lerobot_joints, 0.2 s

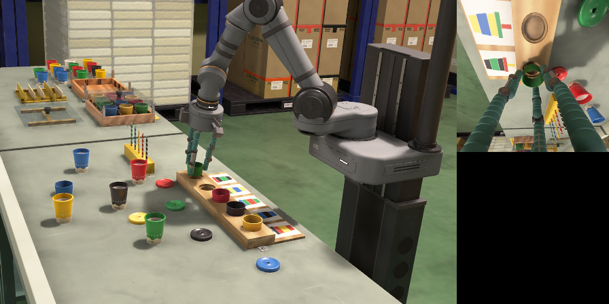R joints -9 54 27 128 -24 18 13, 439 -236 66, 6 -18 -98, 70 71 -9, 48. Torso joints 787. Base. Camera 1114 1258 706, -44 -83 -34, -89 45 6
{"j1.pos": -9.2, "j2.pos": 54.3, "j3.pos": 27.4, "j4.pos": 128.0, "j5.pos": -24.0, "j6.pos": 17.9, "j7.pos": 12.7, "grip.pos": 38, "t1.pos": 786.5, "forward.pos": 0.0, "left.pos": 0.0, "turn_left.pos": 0.0}

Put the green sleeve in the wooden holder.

{"j1.pos": -9.1, "j2.pos": 54.3, "j3.pos": 29.3, "j4.pos": 127.3, "j5.pos": -24.0, "j6.pos": 17.3, "j7.pos": 13.5, "grip.pos": 36, "t1.pos": 786.5, "forward.pos": 0.0, "left.pos": 0.0, "turn_left.pos": 0.0}
